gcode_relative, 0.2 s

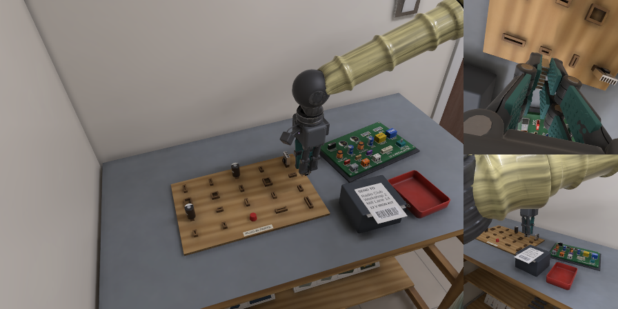R 652 -215 110, 0 0 -100, 95 -32 0, 10. Base. Camera 170 311 766, 65 -40 -65, -59 -80 -9

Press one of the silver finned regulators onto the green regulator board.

G91 G1 X6.9 Y-53.8 Z0.0 A-0.1 B0.3 C1.3 S0.4
